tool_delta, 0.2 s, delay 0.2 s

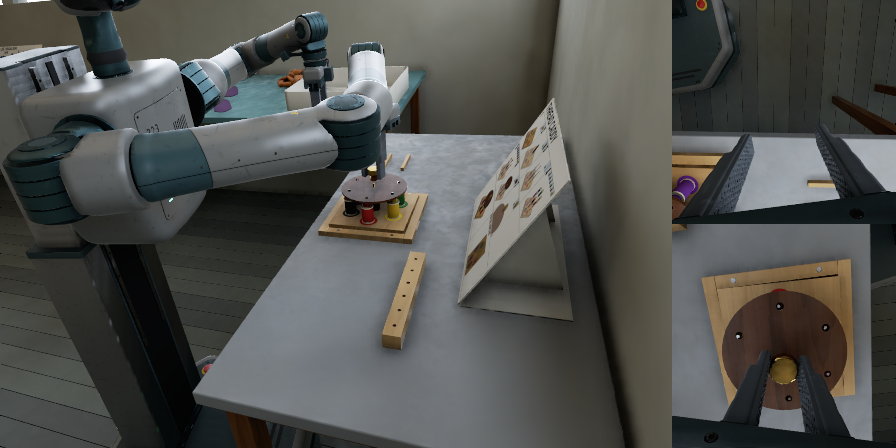R 44 461 1031, 0 100 0, -83 0 56, 30. L -81 421 1308, 0 100 0, 16 0 99, 70. Base. Camera 583, -5 50 86, 100 10 0

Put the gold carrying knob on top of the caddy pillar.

R501501510500500500495 L500500500 B500500500
